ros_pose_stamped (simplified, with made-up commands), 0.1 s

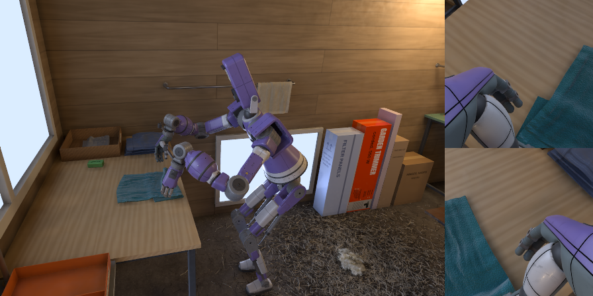R 568 -141 83, 1 60 -80, 52 -69 -51, 60, tips 15 9 124, 21 84 126, 4 84 125, -12 85 121. L 563 172 83, 4 -60 -80, -49 -71 50, 60, tips 15 -9 124, 21 -84 125, 4 -84 125, -12 -85 121. Base. Camera 643 1438 837, -24 -88 -40, -97 25 2
right_pose: {position: {x: 0.5683, y: -0.1414, z: 0.0831}, orientation: {x: -0.914, y: -0.256, z: -0.089, w: 0.301}}
right_gripper: {position: 0.0595}
right_thumb: {thumb_x: 0.0150, thumb_y: 0.0094, thumb_z: 0.1243}
right_index: {index_x: 0.0211, index_y: 0.0840, index_z: 0.1256}
right_middle: {middle_x: 0.0041, middle_y: 0.0839, middle_z: 0.1251}
right_ring: {ring_x: -0.0124, ring_y: 0.0846, ring_z: 0.1215}
left_pose: {position: {x: 0.5635, y: 0.1717, z: 0.0826}, orientation: {x: 0.919, y: -0.237, z: 0.097, w: 0.300}}
left_gripper: {position: 0.0597}
left_thumb: {thumb_x: 0.0152, thumb_y: -0.0093, thumb_z: 0.1245}
left_index: {index_x: 0.0212, index_y: -0.0838, index_z: 0.1254}
left_middle: {middle_x: 0.0037, middle_y: -0.0841, middle_z: 0.1254}
left_ring: {ring_x: -0.0124, ring_y: -0.0846, ring_z: 0.1213}
base: {forward: 0.0000, left: 0.0000, turn_left: 0.000}

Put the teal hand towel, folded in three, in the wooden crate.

right_pose: {position: {x: 0.5758, y: -0.1362, z: 0.0875}, orientation: {x: -0.907, y: -0.311, z: -0.081, w: 0.273}}
right_gripper: {position: 0.0593}
right_thumb: {thumb_x: 0.0151, thumb_y: 0.0097, thumb_z: 0.1242}
right_index: {index_x: 0.0211, index_y: 0.0842, index_z: 0.1256}
right_middle: {middle_x: 0.0041, middle_y: 0.0841, middle_z: 0.1251}
right_ring: {ring_x: -0.0124, ring_y: 0.0847, ring_z: 0.1214}
left_pose: {position: {x: 0.5708, y: 0.1675, z: 0.0860}, orientation: {x: 0.912, y: -0.296, z: 0.084, w: 0.273}}
left_gripper: {position: 0.0596}
left_thumb: {thumb_x: 0.0152, thumb_y: -0.0097, thumb_z: 0.1244}
left_index: {index_x: 0.0211, index_y: -0.0840, index_z: 0.1254}
left_middle: {middle_x: 0.0038, middle_y: -0.0839, middle_z: 0.1254}
left_ring: {ring_x: -0.0124, ring_y: -0.0848, ring_z: 0.1213}
base: {forward: 0.0000, left: 0.0001, turn_left: 0.000}
